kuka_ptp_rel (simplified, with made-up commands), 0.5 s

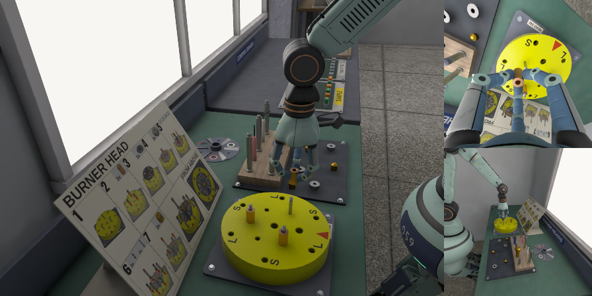R joints 12 5 125 1 43 -78, 347 -75 1006, 0 -1 -100, 42 91 -1, 14, tips 0 -15 146, 13 8 146, -13 8 145. Torso joints 282. Base. Camera 542 529 1448, -5 -86 -51, -99 9 -5

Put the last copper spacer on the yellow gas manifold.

PTP_REL {A1 -2.73, A2 2.16, A3 -0.03, A4 -0.46, A5 -2.21, A6 3.01}
GRIP(0.4)
